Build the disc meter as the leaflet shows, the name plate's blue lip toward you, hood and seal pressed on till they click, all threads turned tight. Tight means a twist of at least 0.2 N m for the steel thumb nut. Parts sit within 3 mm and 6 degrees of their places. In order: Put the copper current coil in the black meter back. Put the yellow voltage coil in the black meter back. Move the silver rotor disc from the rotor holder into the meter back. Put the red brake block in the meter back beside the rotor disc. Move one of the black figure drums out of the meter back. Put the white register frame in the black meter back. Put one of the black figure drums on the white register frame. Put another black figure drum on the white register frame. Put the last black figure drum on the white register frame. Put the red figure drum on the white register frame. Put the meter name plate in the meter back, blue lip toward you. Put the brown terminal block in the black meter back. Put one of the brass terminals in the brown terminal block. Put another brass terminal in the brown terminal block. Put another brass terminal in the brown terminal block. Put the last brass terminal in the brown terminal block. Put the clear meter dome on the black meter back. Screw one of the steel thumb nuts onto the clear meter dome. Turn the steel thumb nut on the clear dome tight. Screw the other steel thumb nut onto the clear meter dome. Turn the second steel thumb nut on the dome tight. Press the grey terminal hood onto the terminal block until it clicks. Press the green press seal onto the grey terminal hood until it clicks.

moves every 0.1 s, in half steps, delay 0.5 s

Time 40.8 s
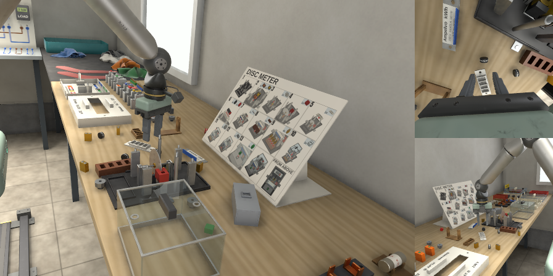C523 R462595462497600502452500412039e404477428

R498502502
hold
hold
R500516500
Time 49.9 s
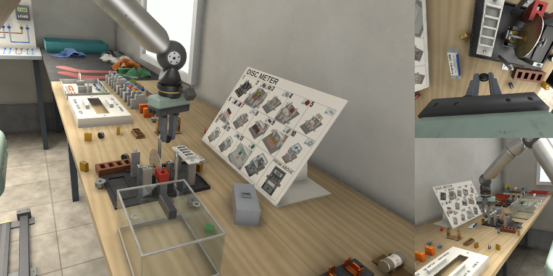C523 R482585441500600500424500434020e408478422

R505524493500502500500
R500518500
hold
hold
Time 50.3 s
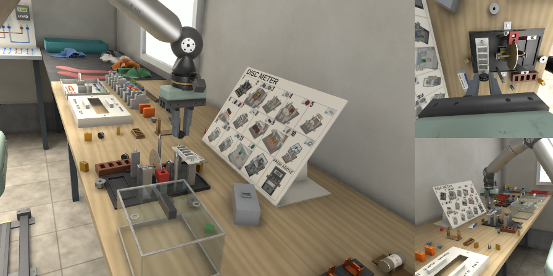C523 R490579430500600500413500450020e410480419

hold
hold
R500502500
R500506500
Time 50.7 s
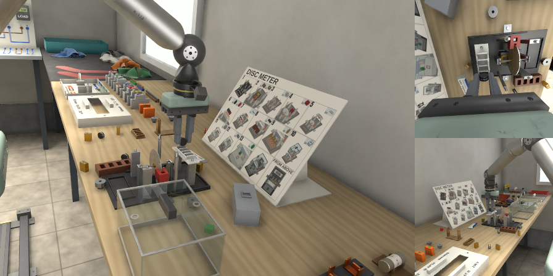C523 R491583429500600500413500451020e412481419

R500510500
R500512500
R500512500
R500510500
R500506500
hold
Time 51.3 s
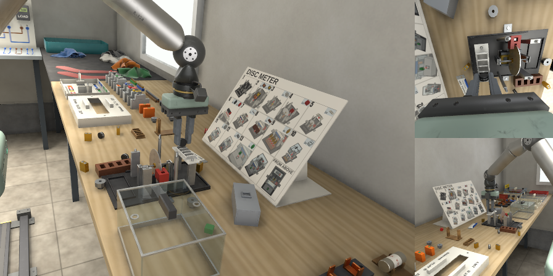C523 R491584429500600500413500451020e413481419

hold
R500500500500500500510
R500500500500500500509
hold
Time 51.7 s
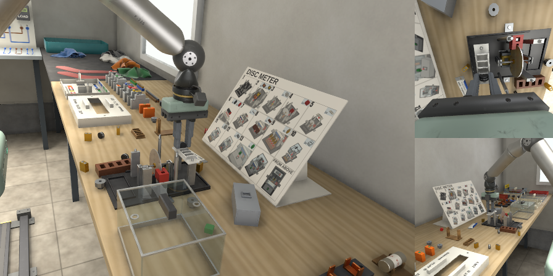C523 R491586429500600500413500451020e413482419

hold
R500490500
R500470500
R496458502500494500500
R488462503500482500500
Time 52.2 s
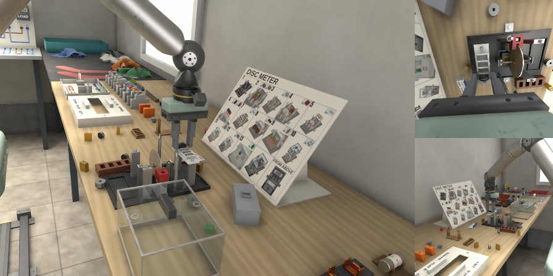C523 R491586429500600500413500451029e413482419

R481472506500468500497
R469480510500454500500
R461486511500442500500
R457492511500438500500
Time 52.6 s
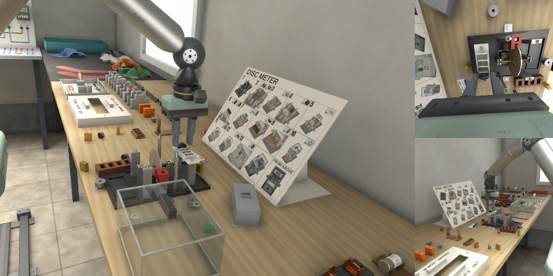C523 R491582429500600500413500450029e411480419

R457498513500438500500
R459500515500438500500
R459500511500438500500
R459502511500438500500
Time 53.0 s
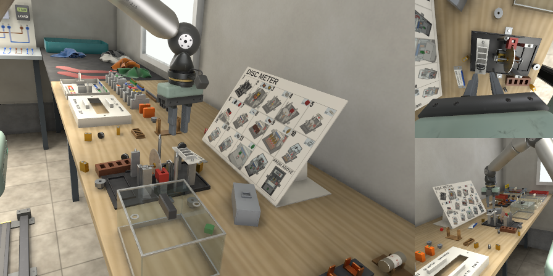C523 R485576431500600500431500428026e405476417

R459508513500438500500
R459520513498438502500
R459530513498440500500
R461538513500442500500
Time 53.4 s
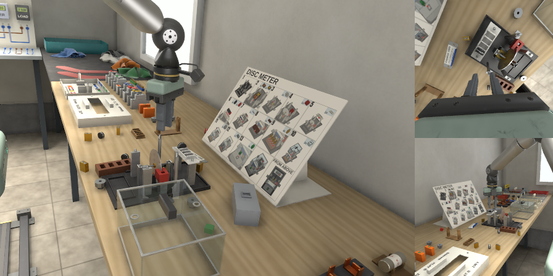C523 R475575434500600500479500402026e398472414

R461540511500442500500
R461540511500440500500
R459538513500442500500
R461536513500444502500
